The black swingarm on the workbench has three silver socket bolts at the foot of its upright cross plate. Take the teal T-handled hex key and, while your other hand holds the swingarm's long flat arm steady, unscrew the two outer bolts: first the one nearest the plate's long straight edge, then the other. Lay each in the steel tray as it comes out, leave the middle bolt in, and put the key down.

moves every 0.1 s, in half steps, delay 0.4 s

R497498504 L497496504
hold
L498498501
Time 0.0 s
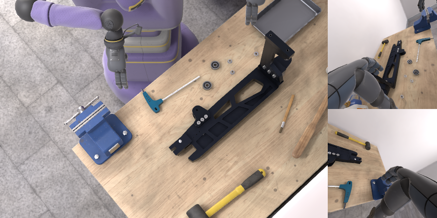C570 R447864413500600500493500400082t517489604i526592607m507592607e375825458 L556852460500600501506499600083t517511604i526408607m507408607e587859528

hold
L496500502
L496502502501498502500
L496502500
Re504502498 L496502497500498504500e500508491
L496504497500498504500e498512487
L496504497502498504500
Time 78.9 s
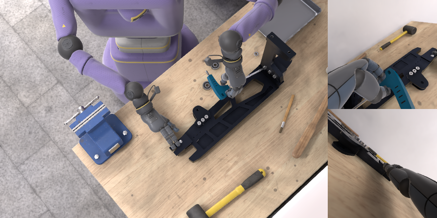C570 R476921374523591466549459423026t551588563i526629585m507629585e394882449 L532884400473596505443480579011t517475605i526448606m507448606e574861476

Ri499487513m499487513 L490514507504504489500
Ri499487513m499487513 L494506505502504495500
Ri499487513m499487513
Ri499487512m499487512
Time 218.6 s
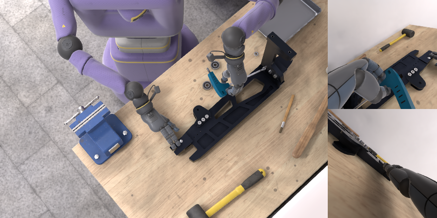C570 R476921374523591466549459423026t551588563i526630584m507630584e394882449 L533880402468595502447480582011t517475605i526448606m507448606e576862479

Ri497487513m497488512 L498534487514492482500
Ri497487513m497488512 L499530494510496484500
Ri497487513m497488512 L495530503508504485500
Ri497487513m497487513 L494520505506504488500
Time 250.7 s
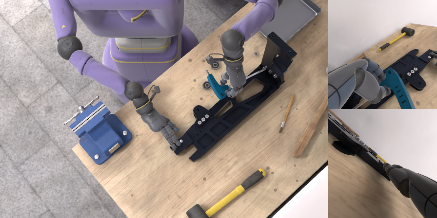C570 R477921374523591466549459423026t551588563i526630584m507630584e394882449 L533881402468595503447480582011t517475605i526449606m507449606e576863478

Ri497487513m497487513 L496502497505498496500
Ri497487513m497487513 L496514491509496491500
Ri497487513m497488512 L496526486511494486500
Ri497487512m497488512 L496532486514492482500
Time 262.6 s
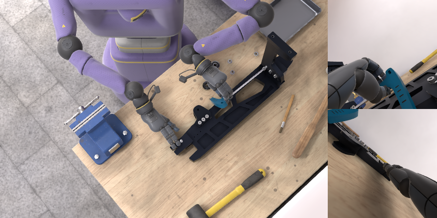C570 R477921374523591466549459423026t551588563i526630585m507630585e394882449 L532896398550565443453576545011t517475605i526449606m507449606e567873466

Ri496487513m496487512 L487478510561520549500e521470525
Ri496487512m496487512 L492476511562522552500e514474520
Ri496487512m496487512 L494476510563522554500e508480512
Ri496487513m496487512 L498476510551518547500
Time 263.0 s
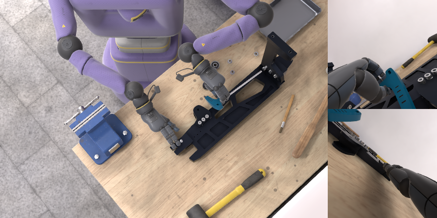C570 R477921374523591466549459423026t551588563i526630585m507630585e394882449 L528895398529588463443547568011t517475605i526449606m507449606e569869467

Ri496487513m496487512 L504480509535510536500
Ri496487513m496487512 L513476505515502526500
Ri496487513m496487512 L524468500500494522500
Ri496487513m496487512 L528466498492490520500
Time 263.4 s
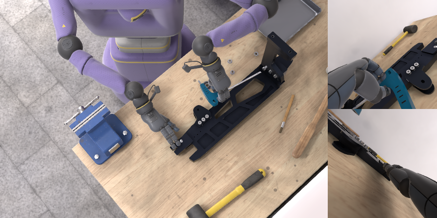C570 R477921374523591466549459423026t551588563i526629585m507629585e394881449 L526890401491600503447492585011t517475605i526449606m507449606e571864471

Ri496487513m496487512 L526470499490490516500
Ri496487513m496487513 L518480500492494511500
Ri496487513m496487513 L507490501
Ri496487513m496487513 L502496504
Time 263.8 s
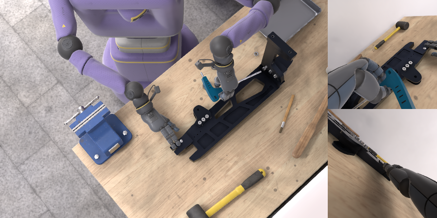C570 R477921374523591466549459423026t551588563i526630584m507630584e394882449 L530885401473596507448479583011t517475605i526449606m507449606e574864475

Ri496487513m496487513 L502496504t505463480i500524486m500514493
Ri496487513m496487513 L503494505
Ri496487513m496487513 L501490506
Ri496487513m496487512 L501488506
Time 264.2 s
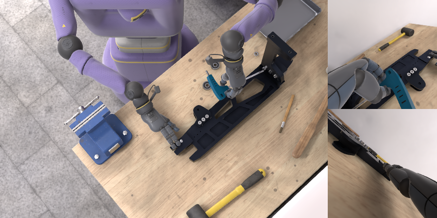C570 R477921374523591466549459423026t551588563i526630584m507630584e394882449 L532882401468595503447480582011t517475605i526449606m507449606e576864478

Ri496487512m496488512 L500490504
Ri496487512m496488512 L499496503502498499500
Ri496487512m496488512 L497500499503498496500
Ri496487512m496488512 L495512494506496490500
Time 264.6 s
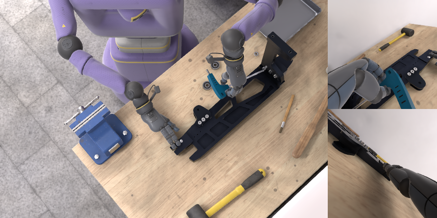C570 R477921374523591466549459423026t551588563i526630585m507630585e394882449 L533881402468595503447480583011t517475605i526449606m507448606e576864478

Ri496487512m496487512 L494524487511494486500
Ri496487512m496488512 L495532485515492484500
Ri496487512m496488512 L500534487515492484500
Ri496487512m496488512 L497532495512498483500
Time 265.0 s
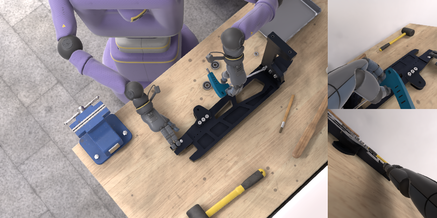C570 R477921374523591466549459423026t551588563i526630585m507630585e394882449 L533881402470595504446480582011t517475605i526448606m507448606e575864476

Ri496487512m496488512 L493528503507504483500
Ri496487512m496488512 L493518508503504488500
Ri496487512m496488512 L498508505
Ri496487512m496488512
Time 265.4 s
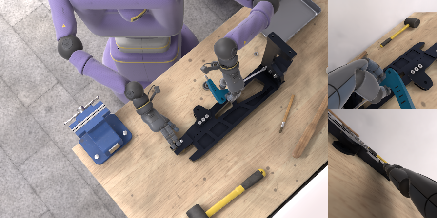C570 R477921374523591466549459423026t551588563i526630585m507630585e394882449 L532888399480597512440478577011t517475605i526449606m507448606e571864470

Ri496487512m496488512
Ri496487513m496488512
Ri496487513m496488512 L500504504494500492500
Ri496487513m496488512 L497514508482500482500e506500508
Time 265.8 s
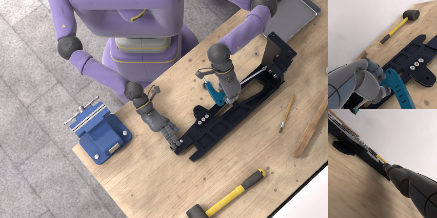C570 R477921374523591466549459423026t551588563i526630585m507630585e394882449 L531892399487598514440481578011t517475605i526448606m507448606e570865469

Ri496487513m496487512 L499516507466496470500
Ri496487513m496487512 L502510504450492460500
Ri496487513m496487512 L504508503440488453500
Ri496487513m496487512 L504506503437488452500
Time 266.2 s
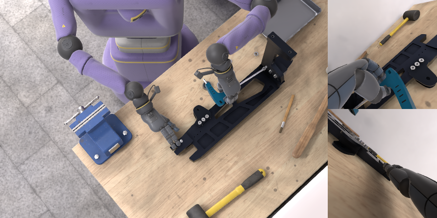C570 R477921374523591466549459423026t551588563i526630584m507630584e394882449 L531893399493599508440489579011t518475605i526448606m507448606e571865470

Ri496487513m496487512 L500506504439490451500
Ri496487513m496487512 L499506503443492454500
Ri496487513m496487512 L500506504453494462500e484520481
Ri496487513m496487512 L498504505467496472500
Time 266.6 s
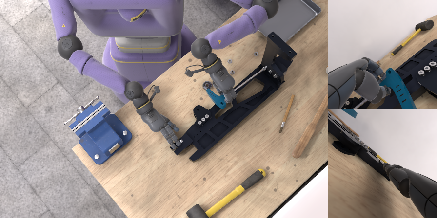C570 R477921374523591466549459423026t551588563i526630585m507630585e394881449 L533895398530589464440546565011t518475605i526448606m507449606e571868471

Ri496487513m496487512 L492500502
Ri496487512m496487512 L485498492503500501500
Ri496487512m496487512 L477494489520504515500
Ri496487512m496488512 L476490496533508527500
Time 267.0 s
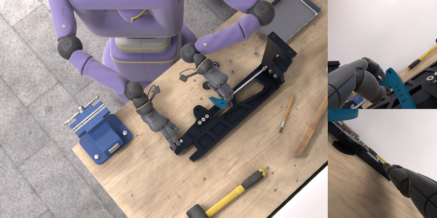C570 R477921374523591466549459423026t551588563i526630585m507630585e394882449 L533896398550565443453576545011t518475605i526448606m507448606e568873467

Ri496487512m496488512 L479486503545514538500
Ri496487513m496488512 L483482506555518547500
Ri496487513m496488512 L486478507562520550500e516468519
Ri496487513m496487512 L488476508565522553500e511470515
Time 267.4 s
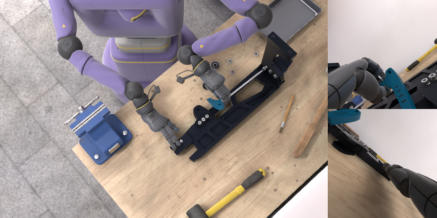C570 R477921374523591466549459423026t551588563i526630585m507630585e394882449 L529896397542576451447565555011t517475605i526448606m507448606e567872465

Ri496487513m496487513 L490474507562522552500e506478508
Ri496486513m496487513 L494480507548516541500
Ri496486513m496487513 L498486505531510527500
Ri496487513m496487513 L499494503515506513500
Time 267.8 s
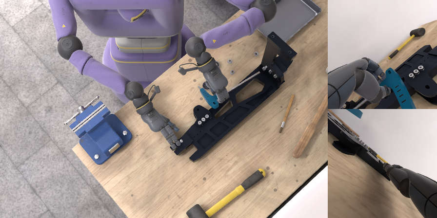C570 R477921374523591466549459423026t551588563i526630584m507630584e394882449 L525892399500600493444506583011t517475605i526448606m507448606e570866469

Ri496487513m496487513 L499498503
Ri496487513m496487512
Ri496486513m496487512 Lt503463481
Ri496487513m496487512 L503494501499498503500
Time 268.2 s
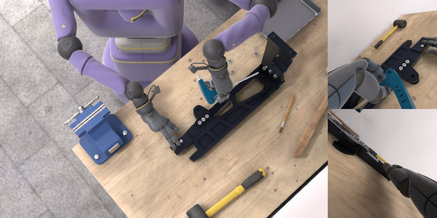C570 R477921374523591466549459423026t551588563i526630585m507630585e394882449 L524890400484598513451480585011t517475605i526448606m507448606e570864469

Ri496487513m496487512 L518480500494494512500
Ri496487512m496487512 L532466502489490519500
Ri496487512m496487512 L537462503487488519500
Ri496487512m496487512 L530468503488490517500
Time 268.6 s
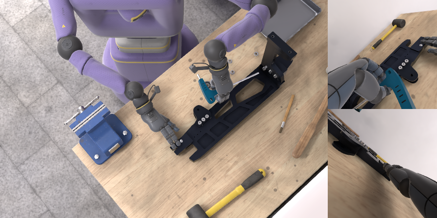C570 R477921374523591466549459423026t551588563i526630585m507630585e394882449 L524889401483598513451480585011t517475605i526448606m507448606e570864469

Ri496487512m496488512 L519482502494496510500
Ri496487513m496487512 L506492504
Ri496487513m496487512 L502496504
Ri496487513m496487512 L500494504
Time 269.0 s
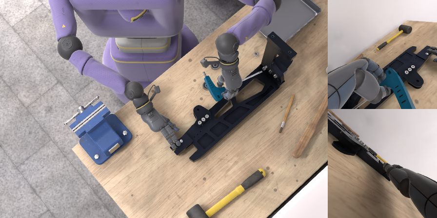C570 R477921374523591466549459423026t551588563i526629585m507629585e394882449 L531883400469595504447480583011t517475605i526448606m507448606e575864476

Ri496487513m496487512 L501492506
Ri496487513m496487513 L501490506
Ri496487513m496487513 L501490506
Ri496487513m496487513 L500490504
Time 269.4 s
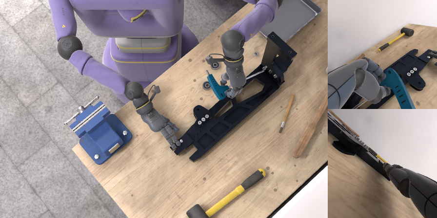C570 R477921374523591466549459423026t551588563i526630584m507630584e394882449 L532882401468595503448480583011t517475605i526448606m507448606e576864478

Ri496487513m496487513 L498496501503498496500
Ri496487513m496487513 L496506495506496493500
Ri496487513m496487512 L496518491508494489500
Ri496487513m496488512 L496528486513494485500
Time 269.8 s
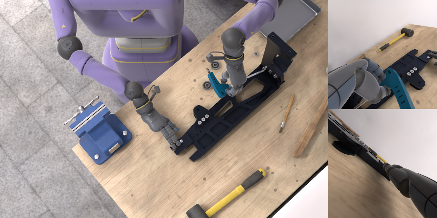C570 R477921374523591466549459423026t551588563i526630585m507630585e394882449 L533880402468595503448480583011t517475605i526448606m507448606e576864478

Ri496487512m496488512 L498534486514494482500
Ri496487512m496488512 L499534489512494483500
Ri496487512m496488512 L496530497510500484500
Ri496487512m496487512 L494526505507504486500
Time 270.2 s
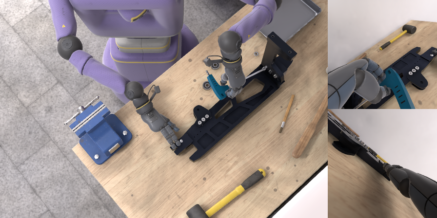C570 R477921374523591466549459423026t551588563i526630585m507630585e394882449 L532885400476597509443479579011t517475605i526448606m507448606e573864474

Ri496487512m496487512 L494514507
Ri496487512m496488512
Ri496487512m496488512
Ri496487512m496488512
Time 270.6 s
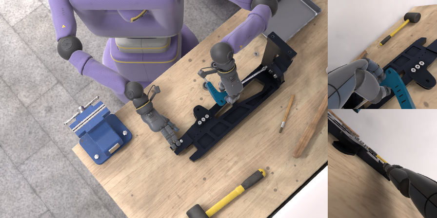C570 R477921374523591466549459423026t551588563i526630585m507630585e394882449 L532891399486598514441480578011t517475605i526448606m507448606e570865469

Ri496487513m496488512 L500500504498500496500
Ri496487513m496488512 L498510505490500487500
Ri496487513m496488512 L497516508478500477500
Ri496487513m496487512 L499514507460496466500e511508515
Ri496487513m496487512 L502508504444490458500e507506510
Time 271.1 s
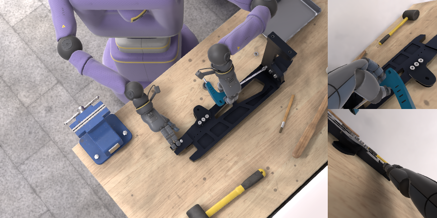C570 R477921374523591466549459423026t551588563i526630584m507630584e394882449 L531892399489599513440483578011t517475605i526448606m507448606e570865469

Ri496487513m496487513 L504506503437488452500
Ri496487513m496487512 L504506503437490450500
Ri496487513m496487512 L501508502439492451500
Ri496487513m496487513 L499506503446492457500
